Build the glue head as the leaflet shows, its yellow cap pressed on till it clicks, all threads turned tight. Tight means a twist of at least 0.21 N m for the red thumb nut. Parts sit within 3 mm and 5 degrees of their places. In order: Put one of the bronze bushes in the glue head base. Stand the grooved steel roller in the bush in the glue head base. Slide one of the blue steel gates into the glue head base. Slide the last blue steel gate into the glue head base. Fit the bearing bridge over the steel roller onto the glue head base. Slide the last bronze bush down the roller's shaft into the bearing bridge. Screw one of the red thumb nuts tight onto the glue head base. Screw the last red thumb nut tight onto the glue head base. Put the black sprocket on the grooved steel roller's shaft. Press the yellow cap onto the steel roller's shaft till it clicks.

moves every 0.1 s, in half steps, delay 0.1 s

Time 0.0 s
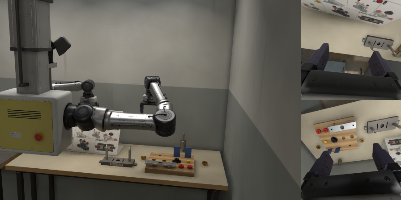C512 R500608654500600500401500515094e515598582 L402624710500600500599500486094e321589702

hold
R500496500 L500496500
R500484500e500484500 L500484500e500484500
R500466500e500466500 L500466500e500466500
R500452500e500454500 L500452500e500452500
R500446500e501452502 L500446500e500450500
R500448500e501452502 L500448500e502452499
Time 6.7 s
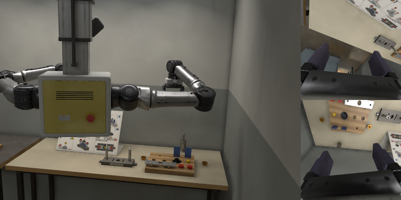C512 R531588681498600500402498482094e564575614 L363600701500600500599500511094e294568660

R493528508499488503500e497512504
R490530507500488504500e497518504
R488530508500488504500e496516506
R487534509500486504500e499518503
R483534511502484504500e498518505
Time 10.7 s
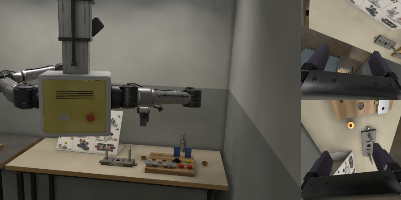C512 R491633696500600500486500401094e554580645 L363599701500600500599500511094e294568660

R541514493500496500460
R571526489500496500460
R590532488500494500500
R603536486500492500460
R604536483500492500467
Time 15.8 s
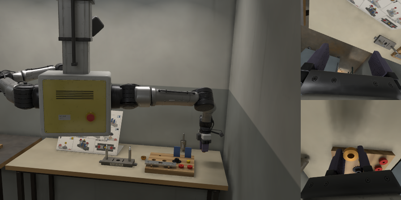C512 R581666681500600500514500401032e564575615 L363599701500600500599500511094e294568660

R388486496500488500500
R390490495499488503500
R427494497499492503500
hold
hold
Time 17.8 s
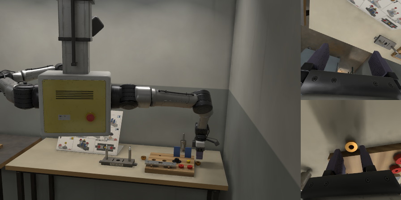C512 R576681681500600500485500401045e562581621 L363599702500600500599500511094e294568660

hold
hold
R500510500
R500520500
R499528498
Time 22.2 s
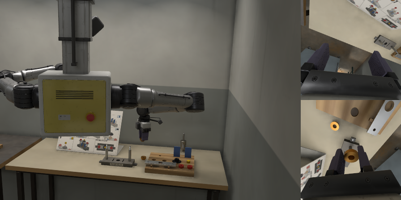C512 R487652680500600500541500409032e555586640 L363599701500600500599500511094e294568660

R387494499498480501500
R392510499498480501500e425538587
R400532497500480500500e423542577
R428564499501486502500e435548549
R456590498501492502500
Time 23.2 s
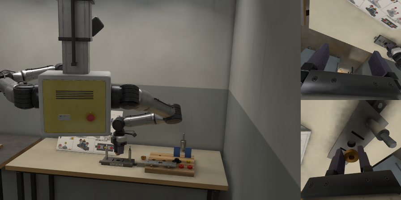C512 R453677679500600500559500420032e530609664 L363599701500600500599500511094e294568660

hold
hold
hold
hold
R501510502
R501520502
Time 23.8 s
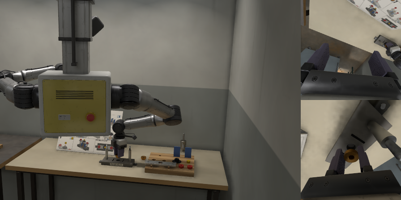C512 R453680679500600500559500420032e530610663 L363599701500600500599500511094e294568660

R500524500
R500522500
R500520500
R500520500
R500520500
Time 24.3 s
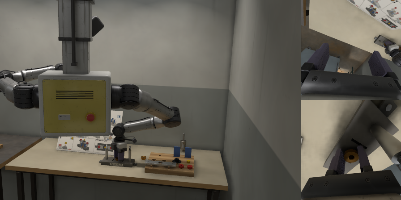C512 R453685679500600500559500420032e529612663 L363599702500600500599500511094e294568660

R500520500
hold
R502516499
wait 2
R502508499
R502502499501500497512
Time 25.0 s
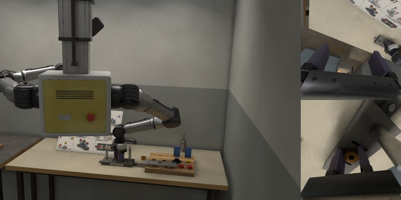C512 R453687679499600500560501420032e529613662 L363600702500600500599500511094e294568660

R502500499
hold
R500500500500500500500
hold
R500500500
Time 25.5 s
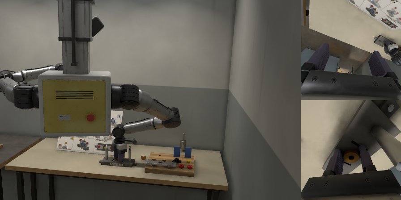C512 R453687679500600500560500420044e529613663 L363599701500600500599500511094e294568660

hold
hold
R500478500
R500452500
R501418502
R502398504e518448513
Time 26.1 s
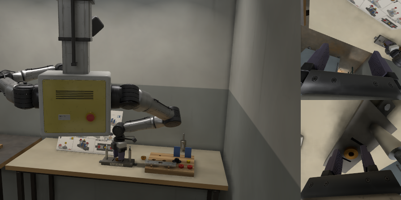C512 R453682679500600500560500420044e530611663 L363599701500600500599500511094e294568660

R513390507
R528398515500502500500
R558430531500504500500
R587466548500506500490
R604490555497508499500
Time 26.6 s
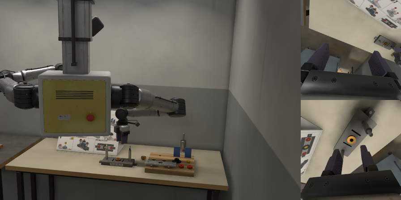C512 R459658683500600501559501419044e537598662 L363599702500600500599500511094e294568659

R605498557498508501500
R603498558500508500500
R603500558502508499500
R603500558502508499500
R605500557500508500500
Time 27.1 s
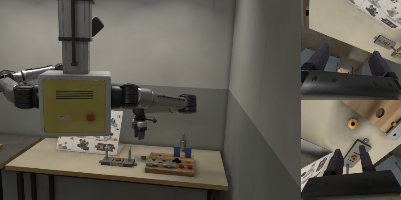C512 R486656697500600500553500415035e549590649 L363599701500600500599500511094e294568659

R605498557500508500500
R605498557502508499500e511484486
R602498556501508497500e504488496
R603498558501508497500e502492499
R603500558500506500500e496500506
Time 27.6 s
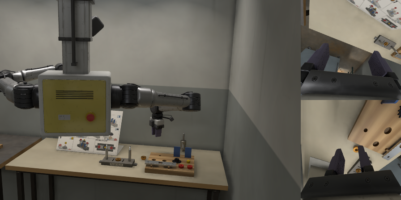C512 R513656711500600500547500411034e553586644 L363599701500600500599500511094e294568660

R603500558500506500500e493500513
R603500558500508500500
R602498556502508499500
R601498554501508497500
R596500552499508498500
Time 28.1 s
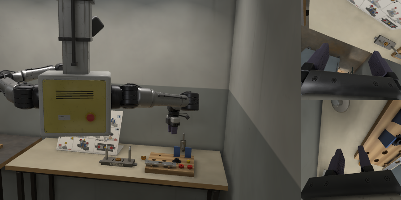C512 R540656726499600500541500409034e551586648 L363599701500600500599500511094e294568660

R577500546
R555500533502504499500
R529502517
R510502506
hold
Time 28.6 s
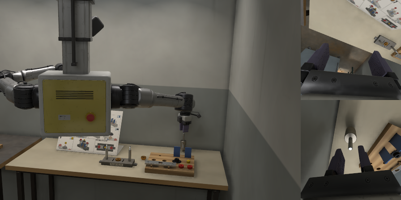C512 R558655735500600500536500407034e544589657 L363599702500600500599500511094e294568660

hold
R500512500
R500526500
R500534500
R498532501
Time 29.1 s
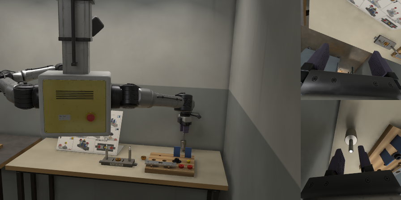C512 R558658735500600500536500407034e544590658 L363599702500600500599500511094e294568660

R498530501
R500532500
R502532499
R500532500
R500530500
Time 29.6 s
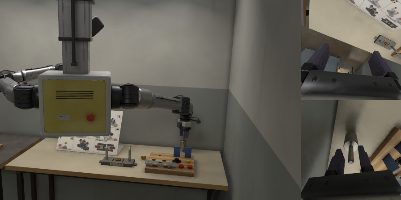C512 R558666735500600500536500407034e541595659 L363599701500600500599500511094e294568660

R500526500
R500514500
hold
R500500500
R500500500500500500466
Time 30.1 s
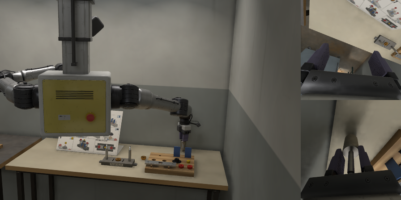C512 R558671735500600500537500407034e539597661 L363599701500600500599500511094e294568660

hold
hold
hold
hold
hold
hold
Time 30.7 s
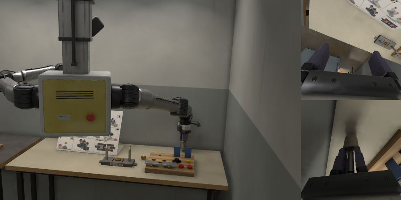C512 R558671735500600500537500407016e539597661 L363599701500600500599500511094e294568660

hold
hold
hold
R496480497e513480495
R487458493
R463440481500498500500
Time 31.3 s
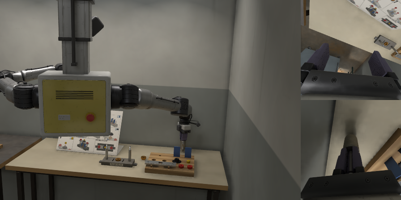C512 R557670735500600500537500407012e539596660 L363599701500600500599500511094e294568660

R433438465500494500500
R408456452500492500500
R398476444498492501500
R396490445498492501500
R396492445501492502500
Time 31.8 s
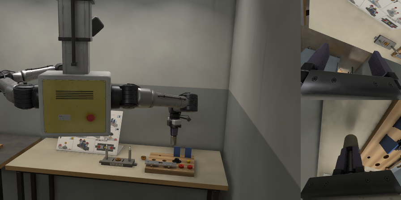C512 R537660724501600500541500409012e550588649 L363599701500600500599500511094e294568660

R396494445501494502500
R396494445500494500500
R397494447500492500500e499496503
R396494445498492501500
R396494445499492503500
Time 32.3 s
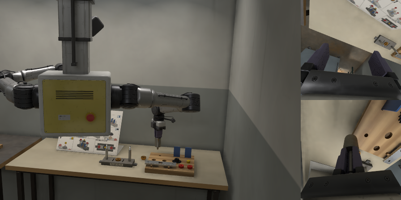C512 R511659710501600500547500412012e553587645 L363599701500600500599500511094e294568660

R396494445501492502500
R396494445500492500500
R396494445500492500500
R396494445500492500500
R398494444498492501500e465522542
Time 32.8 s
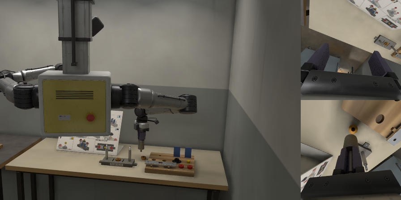C512 R484659696500600500553500415012e549590650 L363599701500600500599500511094e294568660

R398494444498492501500e457522549
R399494446500492500500e450526552
R400496448500492500500e444532553
R408500452498494501500e442534550
R442510469e459528530
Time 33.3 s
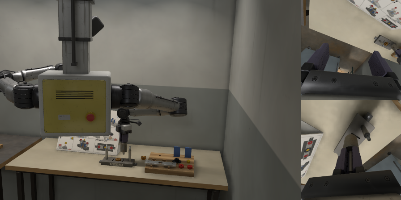C512 R458658682501600500559500419012e538598662 L363600701500600500599500511094e294568660

R475520486500498500500e481518512
hold
R503504501
hold
hold
hold
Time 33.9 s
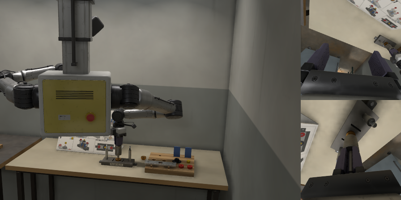C512 R452662679500600500560500420012e532602666 L363599701500600500599500511094e294568660

R500504500
R500512500
R500518500
R500518500
R501520502
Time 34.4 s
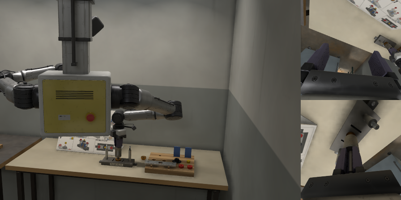C512 R452664678500600500560500420012e531603666 L363599701500600500599500511094e294568660

R500522500
R500514500
hold
hold
R501502502500500500518
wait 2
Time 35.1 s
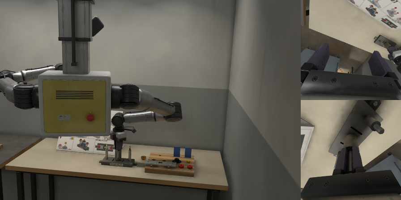C512 R452669678500600500560500420012e531605665 L363599701500600500599500511094e294568660

hold
hold
hold
hold
hold
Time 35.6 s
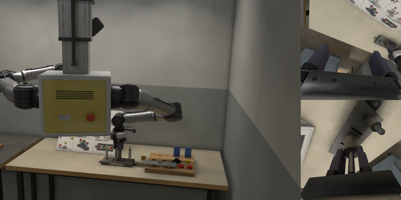C512 R452669679500600500560500420030e531605665 L363599702500600500599500511094e294568660

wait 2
R500482500
R500458500
R501428502
R508412503500498500500
R539426510500490500500
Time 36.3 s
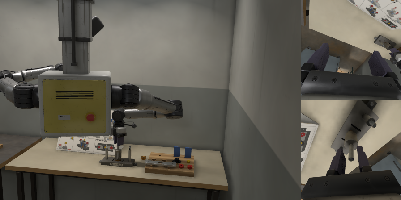C512 R452659679500600500560500420030e532602666 L363599701500600500599500511094e294568660

R575458516500482500522
R599490519500476500500
R606508518500474500500
R607516520500474500500
R606518523500474500500
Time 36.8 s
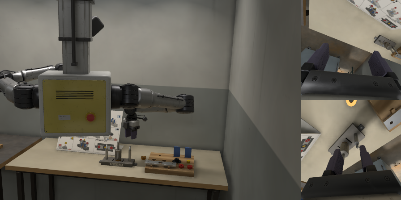C512 R473652683500600500573500432045e546591654 L363599701500600500599500511094e294568660

R606516523500474500500
R606516523500474500500
R606516523500474500500
R607516522499474498500
R606516523501474497500
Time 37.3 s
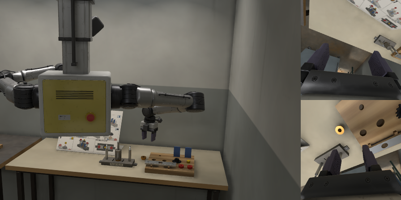C512 R500656688499600500587500450052e557585637 L363599701500600500599500511094e294568659

R606516523502474499500
R605516521500472500500
R605516521500472500500
R606516523502474499500
R600514521502476499500
